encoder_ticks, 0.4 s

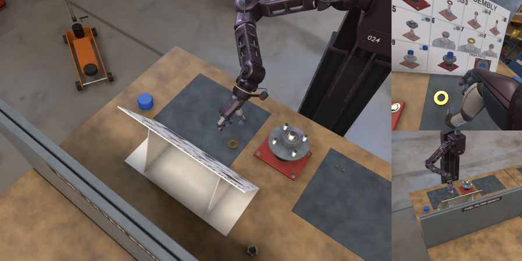R joints 10 70 -29 109 28 -53 95, 477 -357 56, 27 29 -92, 73 -68 0, 30, tips 13 10 91, 13 69 91, 5 37 62, -9 34 55, -18 33 50. Torso joints 738. Base. Camera 1086 -231 974, -50 -22 -84, -40 92 0
2158,2842,1716,3293,2365,1448,3130,30,13,10,91,13,69,91,5,37,62,-9,34,55,-18,33,50,738,0,0,2048

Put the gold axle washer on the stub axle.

2178,2799,1702,3262,2345,1444,3112,30,12,10,91,13,69,91,5,37,62,-9,34,55,-18,33,50,738,0,0,2048
